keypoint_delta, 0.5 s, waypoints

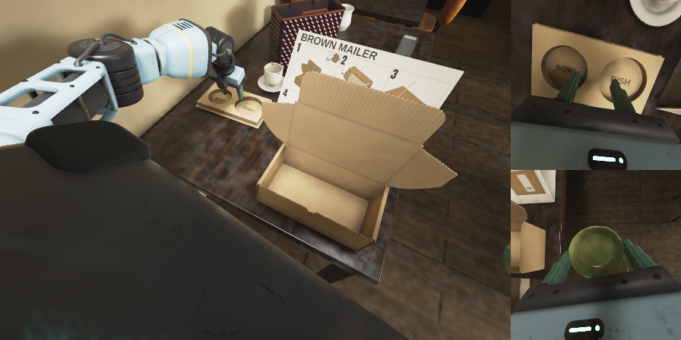R 486 386 64, 17 83 53, 96 -1 -29, 92. L -82 508 664, 11 96 26, 90 2 -44, 55. Base. Head 35 57. Camera 565, 0 84 55, 100 0 0

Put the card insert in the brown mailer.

R500500500509499497491499503 L498540506501500500500500499 B500500500
